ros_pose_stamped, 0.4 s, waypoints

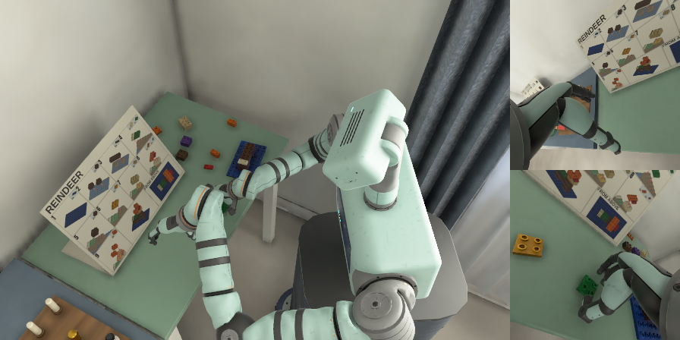R 405 -280 14, 3 7 -100, 74 -67 -3, 29, tips 13 10 91, 13 67 91, 5 36 62. L 517 -55 229, 0 0 -100, -100 0 0, 81, tips 13 10 103, 18 -89 104, 3 -89 105. Base. Camera 335 513 1303, -3 -58 -81, -100 5 0
right_pose: {position: {x: 0.4054, y: -0.2797, z: 0.0139}, orientation: {x: -0.913, y: -0.406, z: -0.026, w: 0.028}}
right_gripper: {position: 0.0288}
right_thumb: {thumb_x: 0.0128, thumb_y: 0.0105, thumb_z: 0.0908}
right_index: {index_x: 0.0131, index_y: 0.0675, index_z: 0.0913}
right_middle: {middle_x: 0.0053, middle_y: 0.0363, middle_z: 0.0624}
left_pose: {position: {x: 0.5175, y: -0.0554, z: 0.2294}, orientation: {x: -0.707, y: 0.707, z: 0.001, w: 0.000}}
left_gripper: {position: 0.0806}
left_thumb: {thumb_x: 0.0127, thumb_y: 0.0103, thumb_z: 0.1033}
left_index: {index_x: 0.0178, index_y: -0.0890, index_z: 0.1043}
left_middle: {middle_x: 0.0034, middle_y: -0.0895, middle_z: 0.1053}
base: {forward: 0.0000, left: 0.0000, turn_left: 0.000}

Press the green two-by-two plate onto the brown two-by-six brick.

right_pose: {position: {x: 0.4057, y: -0.2798, z: -0.0045}, orientation: {x: -0.914, y: -0.405, z: -0.027, w: 0.028}}
right_gripper: {position: 0.0294}
right_thumb: {thumb_x: 0.0128, thumb_y: 0.0099, thumb_z: 0.0909}
right_index: {index_x: 0.0136, index_y: 0.0671, index_z: 0.0912}
right_middle: {middle_x: 0.0054, middle_y: 0.0364, middle_z: 0.0618}
left_pose: {position: {x: 0.5174, y: -0.0556, z: 0.2294}, orientation: {x: -0.707, y: 0.707, z: 0.001, w: 0.000}}
base: {forward: -0.0002, left: 0.0001, turn_left: 0.000}
